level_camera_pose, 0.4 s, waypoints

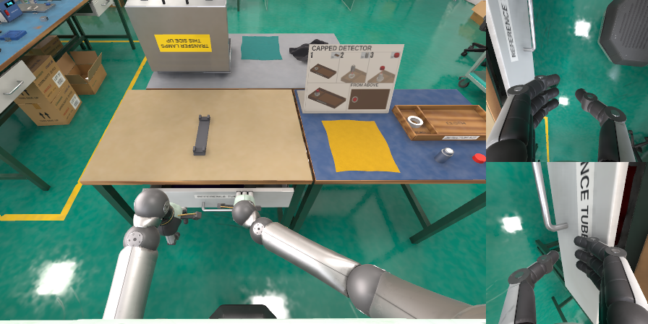R 7 820 430, 1 83 56, 1 -56 83, 25, tips 0 -22 145, 23 20 147, 0 20 146, -23 22 147. L -212 706 286, 0 99 17, 0 17 -99, 25, tips 0 22 145, 23 -20 147, 0 -20 146, -23 -20 147. Base. Head 0 52. Camera 1523, 0 78 62, 100 0 0
R502705357501583556501444583025t500500500i500500500m500500500r500500500 L447676322500599517500517401025t500500500i500500500m500500500r500500500 B500500500 E500500

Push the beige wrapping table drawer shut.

R502705362500583556500444583025t500500499i500501500r500504500 L447677322500599517500517401025t500499500i500499500r500499500
